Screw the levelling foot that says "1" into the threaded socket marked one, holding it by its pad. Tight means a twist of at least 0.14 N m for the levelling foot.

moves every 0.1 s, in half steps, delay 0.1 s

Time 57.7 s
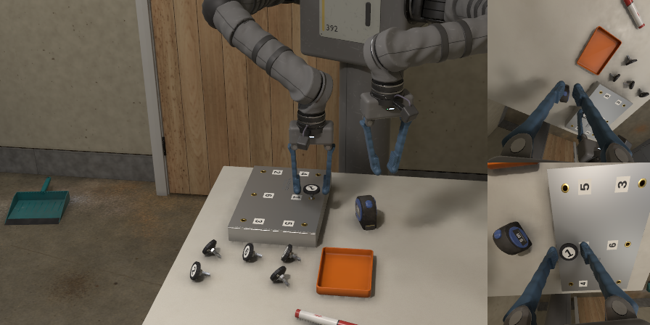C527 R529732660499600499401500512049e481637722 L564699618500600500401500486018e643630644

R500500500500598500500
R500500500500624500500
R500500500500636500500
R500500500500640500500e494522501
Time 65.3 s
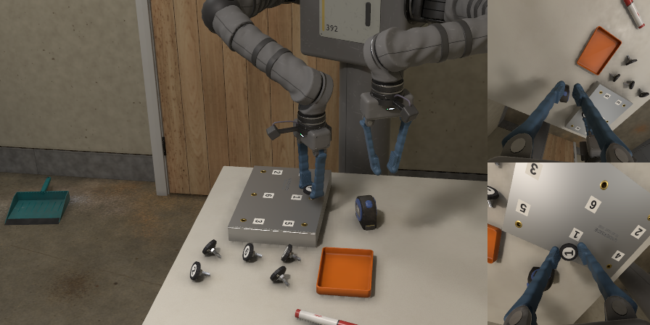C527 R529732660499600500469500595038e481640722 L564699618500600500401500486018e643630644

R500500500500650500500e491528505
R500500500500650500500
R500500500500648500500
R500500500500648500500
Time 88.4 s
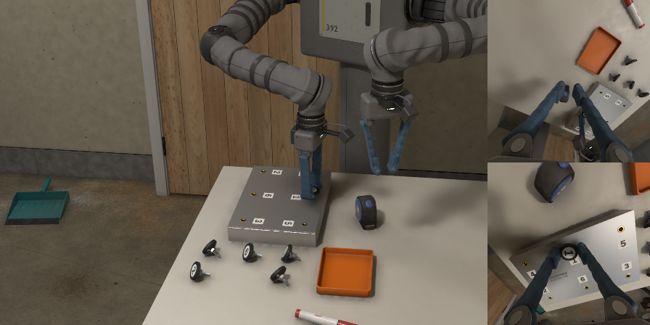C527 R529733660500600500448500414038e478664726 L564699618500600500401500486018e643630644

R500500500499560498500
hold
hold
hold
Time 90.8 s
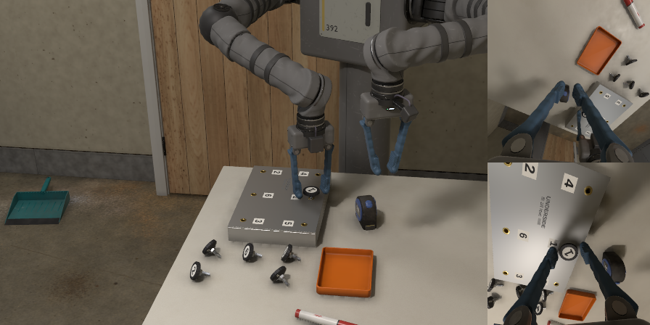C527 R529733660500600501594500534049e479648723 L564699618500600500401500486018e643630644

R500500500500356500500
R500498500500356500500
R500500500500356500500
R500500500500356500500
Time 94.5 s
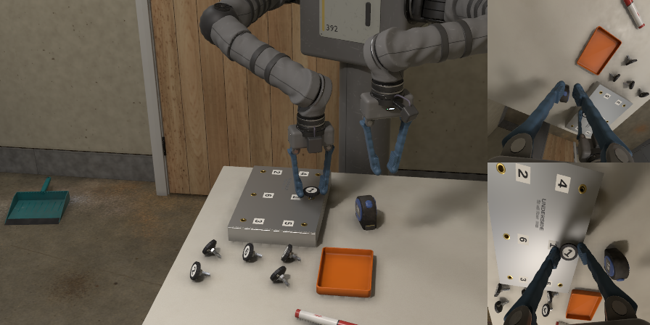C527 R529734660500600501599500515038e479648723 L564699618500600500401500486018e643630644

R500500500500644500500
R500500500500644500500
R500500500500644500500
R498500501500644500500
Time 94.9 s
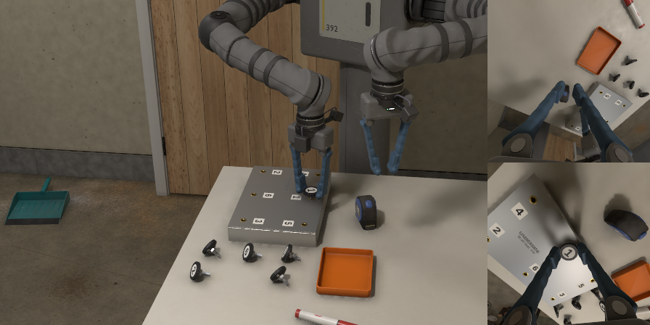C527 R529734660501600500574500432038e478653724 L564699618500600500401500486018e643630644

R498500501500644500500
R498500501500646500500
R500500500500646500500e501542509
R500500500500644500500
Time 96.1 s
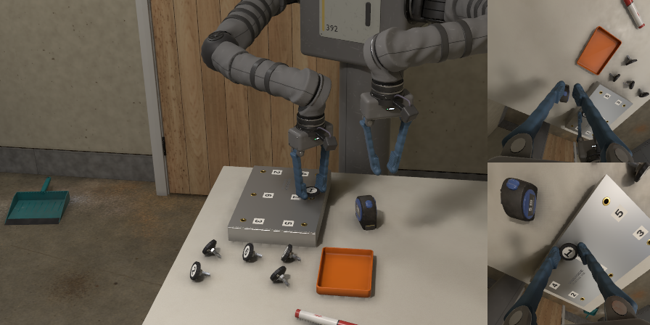C527 R529734660500600500416500446038e479667727 L564699618500600500401500486018e643630644

R500500500500490500511
R498500501500474500500
R500500500500436500500
R500500500500398500500
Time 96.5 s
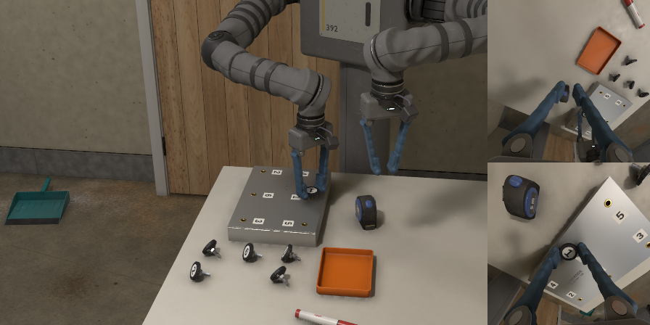C527 R529734660500600500418500443038e479666727 L564699618500600500401500486018e643630644

R500500500500370500500
R500500500500358500500
R500500500500352500500
R500500500500350500500
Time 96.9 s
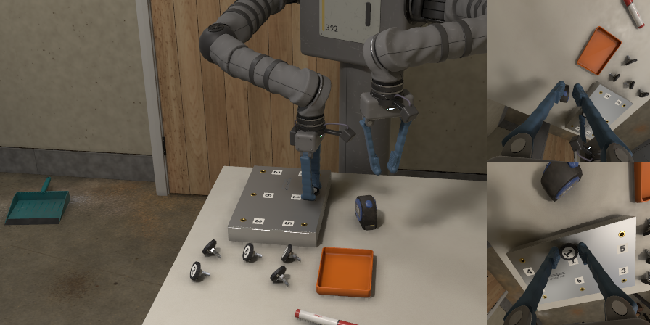C527 R529734660500600500476500403048e478661726 L564699618500600500401500486018e643630644

R500500500500350500500
R500500500500350500500
R498500501500350500500e501472495
R500500500500350500500
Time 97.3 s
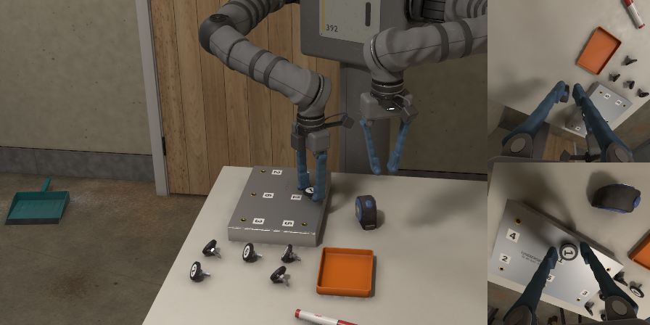C527 R529734660500600500555500417049e478655724 L564699618500600500401500486018e643630644

R500498500499350498500
R500498500502350499500
R500498500502350499500
R500500500500350500500
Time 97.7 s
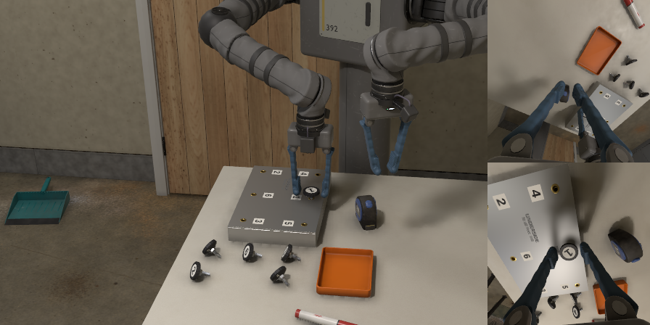C527 R529734660500600500597500474049e478650724 L564699618500600500401500486018e643630644

R500500500500350500500
R500500500499350498500
R500500500500350500500
R500500500500350500500
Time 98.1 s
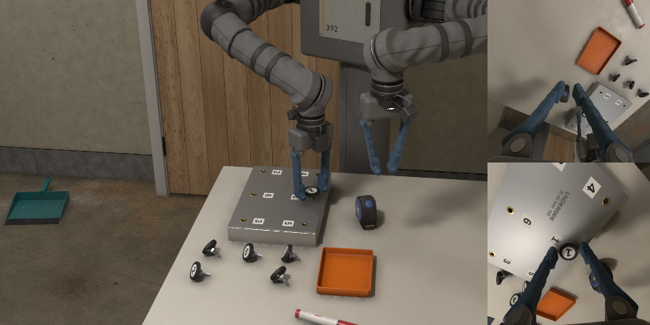C527 R529734660500600501584500554049e480645723 L564699618500600500401500486018e643630644

R500500500500350500500
R500500500502350499500e505486497
R500500500502350499500
R499500498500350500500
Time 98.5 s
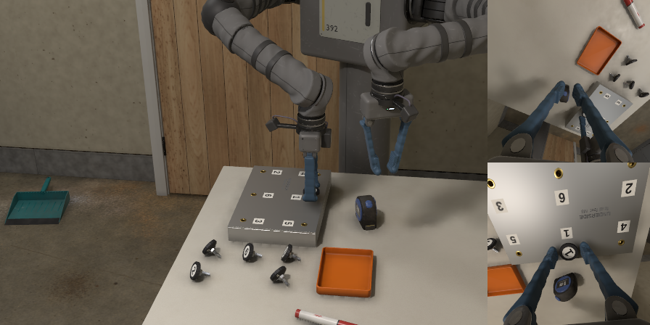C527 R529734660499600500507500600049e481642722 L564699618500600500401500486018e643630644

R499498498500350500500
R500498500500350500500
R500500500500350500500
R500500500500358500500
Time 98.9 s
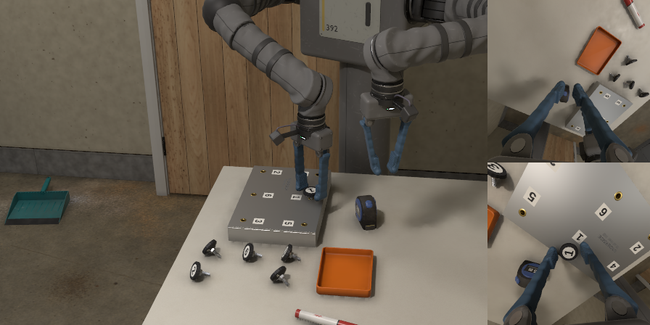C527 R529734660499600500432500573049e481639722 L564699618500600500401500486018e643630644

R500500500500396500500
R500500500500440500500
hold
hold
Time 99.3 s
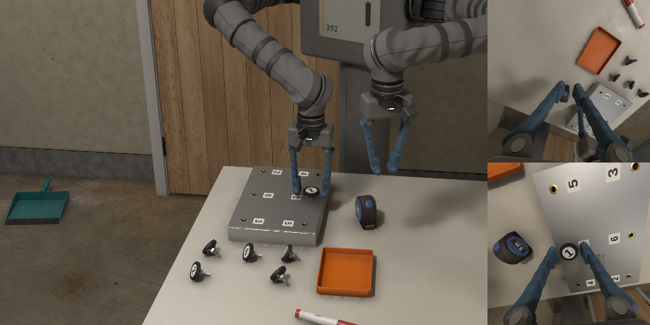C527 R529734660500600499404500527049e482637722 L564699618500600500401500486018e643630644

hold
hold
R500500500500510500482
R500500500500526500500
R500500500500564500500
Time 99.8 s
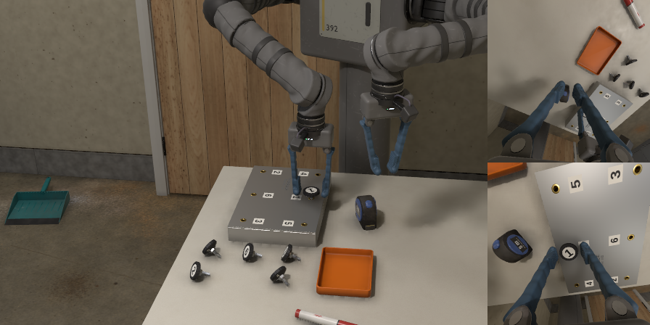C527 R529734660500600499403500525049e482637722 L564699618500600500401500486018e643630644

R500500500500602500500
R500500500500630500500
R498502501500642500500e494520501
R498502501500648500500e492522502
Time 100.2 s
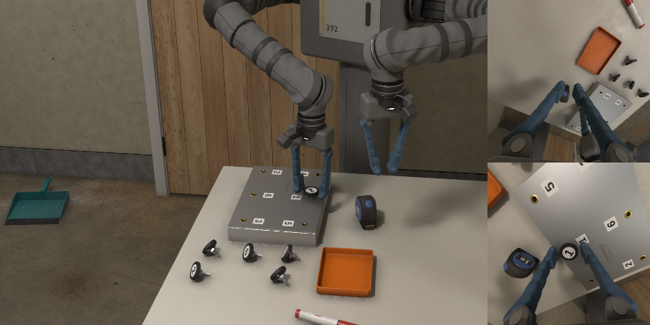C527 R529734660499600500425500566049e482638722 L564699618500600500401500486018e643630644

R498500501500650500500e492524502
R500500500500650500500
R500500500500650500500
R500500500500650500500
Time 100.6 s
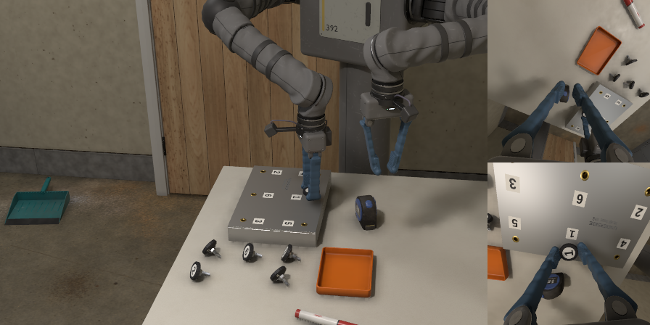C527 R529734660499600501496499600039e481642722 L564699618500600500401500486018e643630644

R500500500500650500500
R500500500500650500490
R500500500500650500500
R500500500500650500500
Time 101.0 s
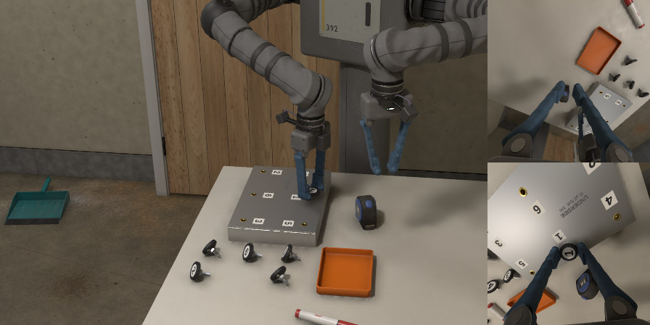C527 R529734660500600501571499570038e480645723 L564699618500600500401500486018e643630644

R500500500500650500500
R499500498500650500500e492532507
R499500498500650500500e492534507
R499500498500650500500e494536506
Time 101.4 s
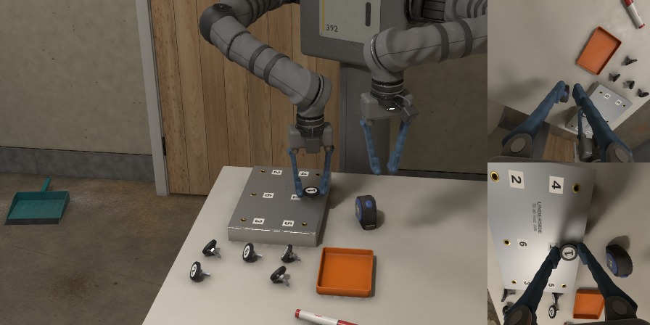C527 R529734660501600501600499496038e479649723 L564699618500600500401500486018e643630644

R499500498500650500500
R499500498501652502500
R499500498501652502500
R497500499500652500500
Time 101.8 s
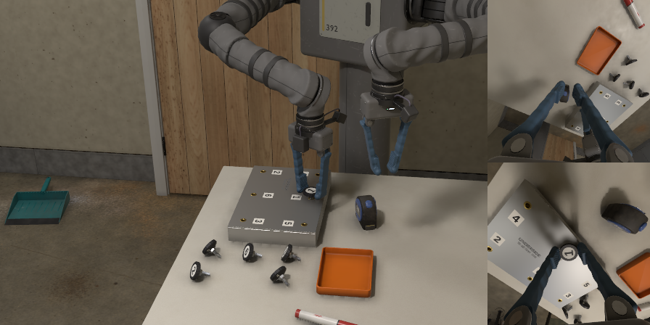C527 R529734660501600500565499424038e478654724 L564699618500600500401500486018e643630644

R497500499500650500500
R497500499500650500500
R498500501500650500500
R498500501502650499500
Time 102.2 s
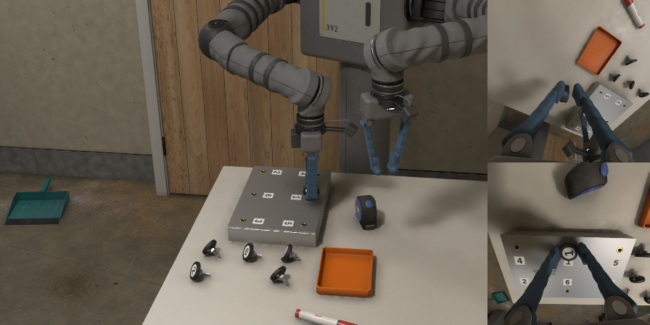C527 R529734660500600499487499401038e477659725 L564699618500600500401500486018e643630644

R498500501502644499500e507544508
R498500501502606499500
hold
hold
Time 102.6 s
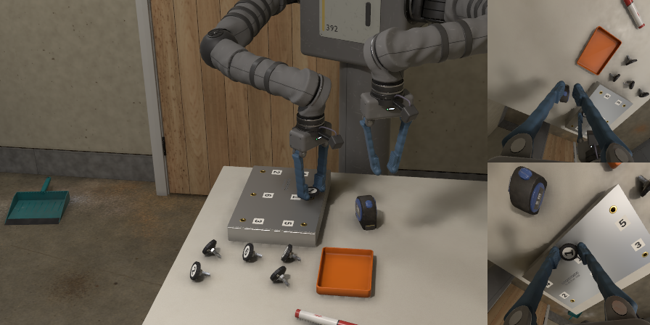C527 R529734660500600499422499438038e478666727 L564699618500600500401500486018e643630644

R500500500500508500500
hold
hold
hold
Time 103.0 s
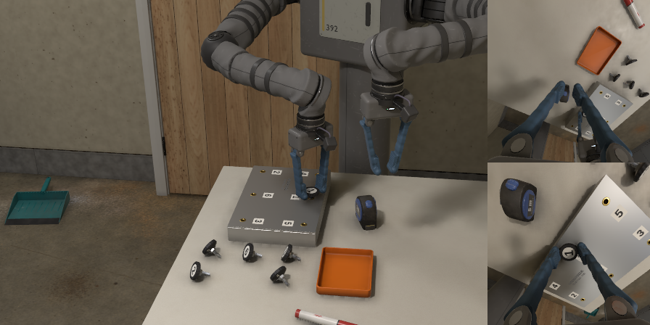C527 R529734660500600499415499447038e478667727 L564699618500600500401500486018e643630644

R498500501500490500511
R498500501500474500500
R498500501500436500500
R500500500500398500500
R500500500500368500500
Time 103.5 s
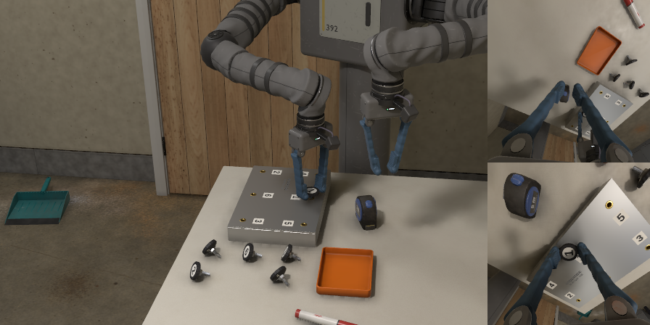C527 R529734660500600499423499437039e478666727 L564699618500600500401500486018e643630644

R503500501500356500500
R501500502502352499500
R500500500502350499500
R500500500500350500500
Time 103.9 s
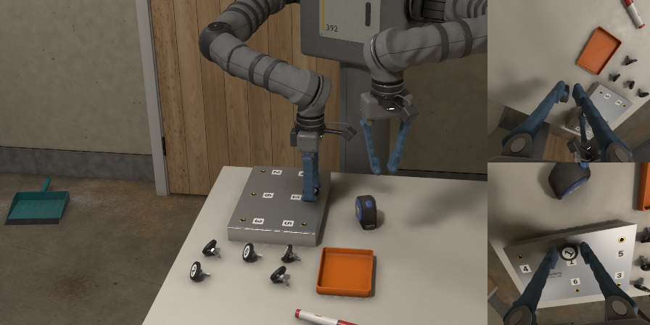C527 R529734660500600499486499401049e477659725 L564699618500600500401500486018e643630644

R500500500500350500500
R500498500500350500500
R500500500500350500500
R500500500499350498500
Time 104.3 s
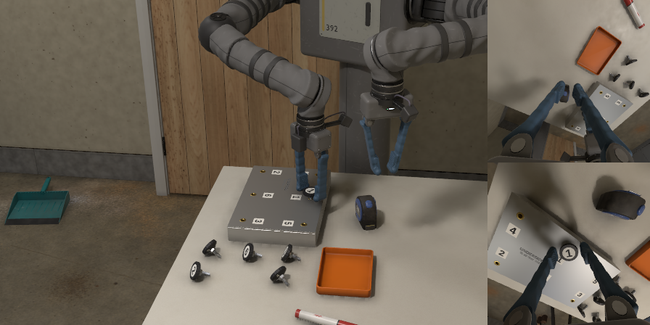C527 R529734660500600500564500423049e478653724 L564699618500600500401500486018e643630644

R500500500499350498500e504476495
R500498500502350499500e504478495
R500500500500350500500
R500498500500348500500
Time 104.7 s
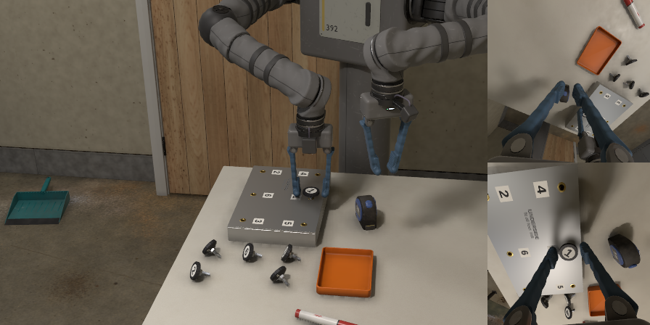C527 R529734660500600501600500495049e479649723 L564699618500600500401500486018e643630644

R500500500500348500500
R500500500500350500500
R500500500500350500500
R500500500500350500500
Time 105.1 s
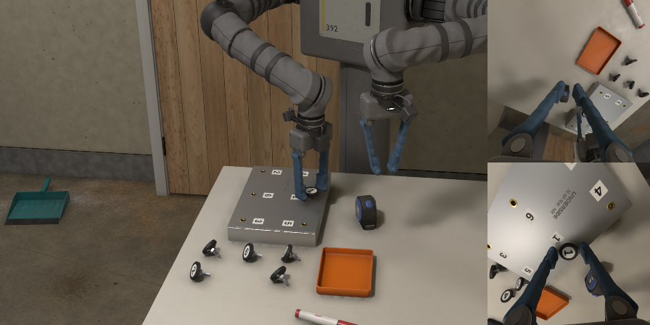C527 R529734660500600500571500570049e480645722 L564699618500600500401500486018e643630644

R500500500500350500500
R500500500500350500500
R500500500502350499500
R499498498500350500500
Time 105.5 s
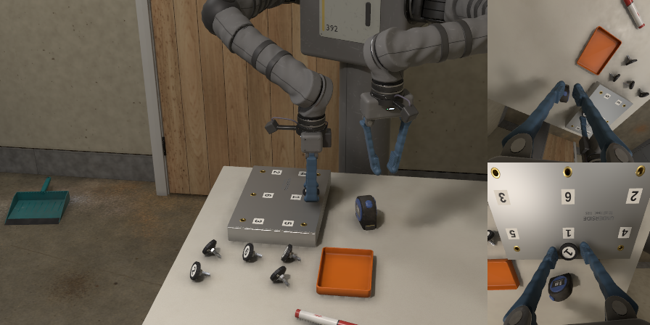C527 R529734660499600500507500600049e481641722 L564699618500600500401500486018e643630644

R499500498500350500500
R500500500500350500500
R500500500500356500500
R500500500500394500500
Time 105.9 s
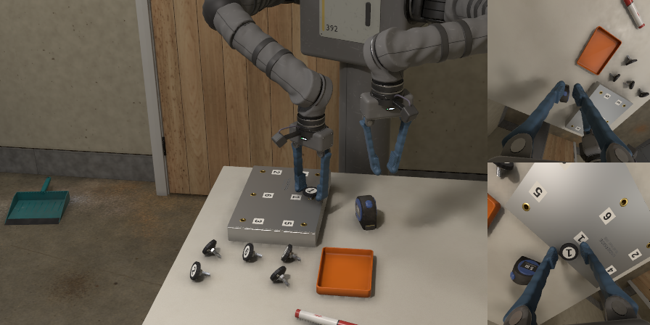C527 R529734660499600499424500565049e482638722 L564699618500600500401500486018e643630644

hold
hold
hold
hold
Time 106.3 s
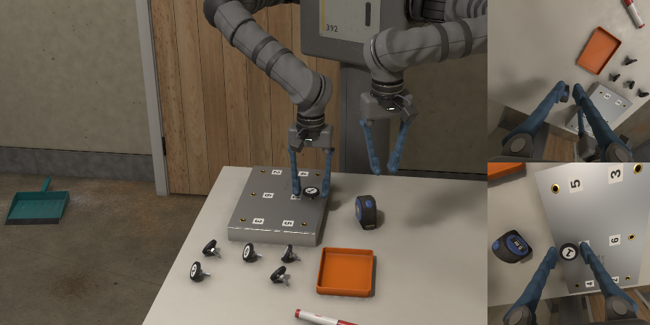C527 R529734660500600499403500525049e482637722 L564699618500600500401500486018e643630644

hold
R500500500500510500482
R500500500500526500500
R500500500500564500500e497512502
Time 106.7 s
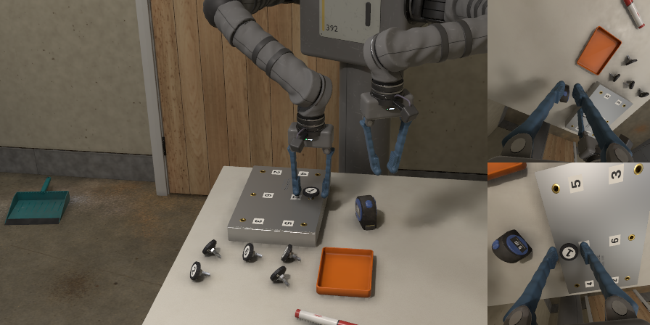C527 R529734660500600499404500526049e482637722 L564699618500600500401500486018e643630644

R500500500500602500500
R498500501500630500500
R498500501500642500500
R500500500500648500500
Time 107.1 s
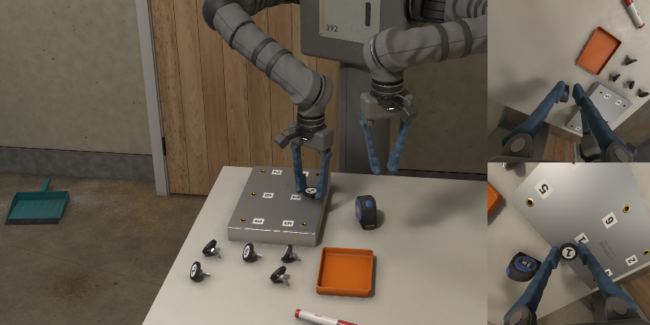C527 R529734660499600500431500572038e481639722 L564699618500600500401500486018e643630644

R500500500500650500500
R500500500500650500500
R500500500500650500490
R500500500500650500500
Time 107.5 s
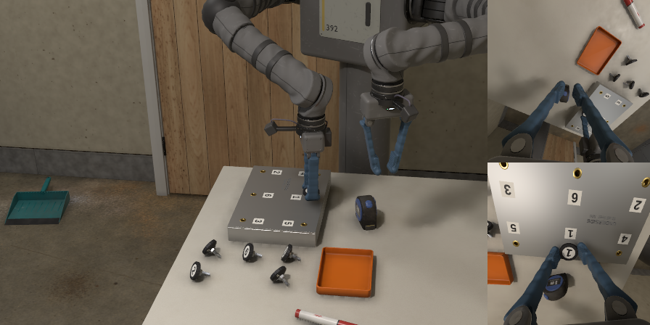C527 R529734660499600500495500600038e481641722 L564699618500600500401500486018e643630644

R500500500500650500500e491528505
R500500500500650500500
R500500500500650500500
R500500500500650500500
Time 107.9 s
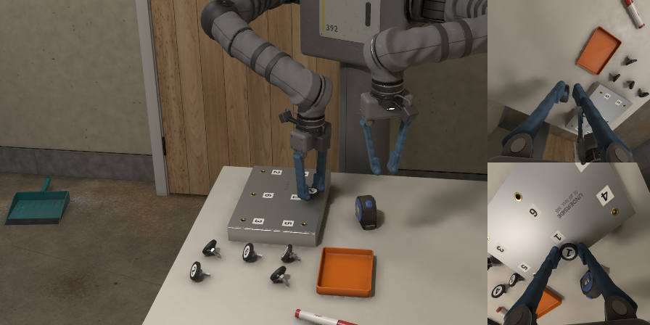C527 R529734660500600501577500564038e480645722 L564699618500600500401500486018e643630644

R500500500500652500500
R500500500500652500500
R500500500500650500500
R500500500500650500500
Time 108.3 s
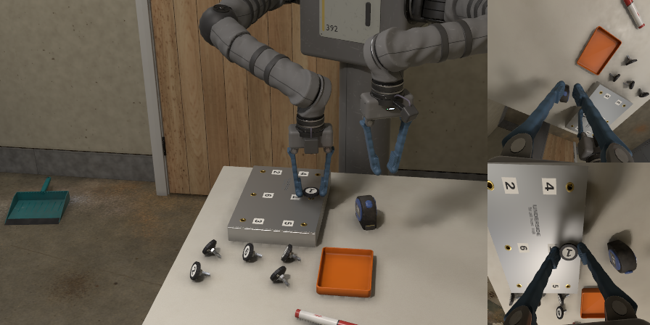C527 R529734660500600501599500486038e479649723 L564699618500600500401500486018e643630644

R500500500500650500500
R500500500500650500500
R500500500500650500500e495538508
R500500500500650500500e496542509
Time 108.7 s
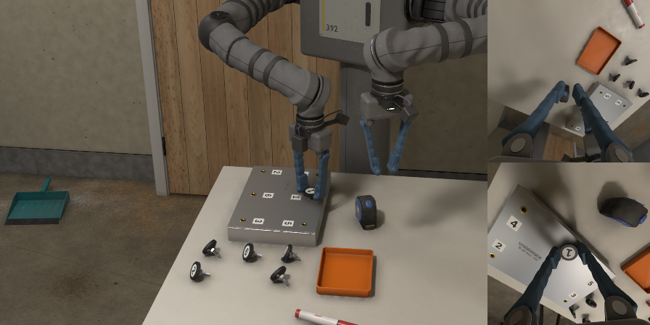C527 R529734660501600500557500418038e478653724 L564699618500600500401500486018e643630644

R500500500500652500500
R500500500500652500500
R500502500500652500500
R500502500500650500500
